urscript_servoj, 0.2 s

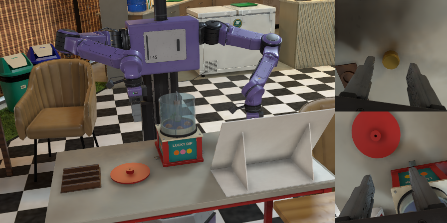R joints 107 45 68 97 -50 -95 -12, 526 -200 232, -1 1 -100, -100 1 1, 54. L joints 72 61 82 100 -81 -81 135, 473 295 47, 0 0 -100, -94 35 0, 51. Torso joints 785. Base. Camera 1896 -327 770, -92 17 -36, 20 98 -5
servoj([1.8682, 0.7846, 1.1945, 1.6954, -0.8722, -1.6572, -0.2056]) # right
rq_move(108) # right
servoj([1.2571, 1.0568, 1.4279, 1.7507, -1.4059, -1.4150, 2.3636]) # left
rq_move(118) # left
set_torso([0.785])
set_base([0.000, 0.000, 0.0000])

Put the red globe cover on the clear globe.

servoj([1.7233, 0.7857, 1.1896, 1.5733, -1.0117, -1.5415, -0.3524]) # right
servoj([1.2570, 1.0563, 1.4278, 1.7498, -1.4053, -1.4153, 2.3633]) # left
set_base([0.000, 0.000, -0.0001])
